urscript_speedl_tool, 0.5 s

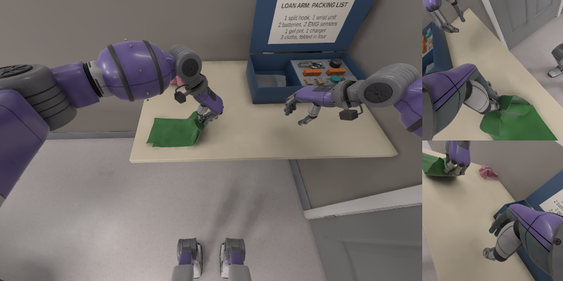R 277 415 330, 0 100 0, -57 0 82, 36, tips 15 22 124, 21 72 125, 4 72 125, -12 73 121. L -21 457 340, -28 96 -1, -96 -28 0, 0, tips 14 -35 125, 23 -46 124, 4 -47 126, -12 -48 122. Base. Head 0 60. Camera 1288, 0 87 50, 100 0 0

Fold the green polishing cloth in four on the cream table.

speedl(in_tool([0.000, 0.000, 0.000, 0.00, 0.00, 0.00]), a=5) # right
rq_move(159) # right
set_thumb([0.000, 0.000, 0.000]) # right
set_index([0.000, 0.000, 0.000]) # right
set_middle([0.000, 0.000, 0.000]) # right
set_ring([0.000, 0.000, 0.000]) # right
speedl(in_tool([0.000, -0.047, 0.031, -0.56, -0.01, -0.01]), a=5) # left
rq_move(254) # left
set_thumb([0.000, 0.000, 0.000]) # left
set_index([0.000, 0.000, 0.000]) # left
set_middle([0.000, 0.000, 0.000]) # left
set_ring([0.000, 0.000, 0.000]) # left
set_base([0.000, 0.000, 0.000])
set_head([0.00, 0.00])
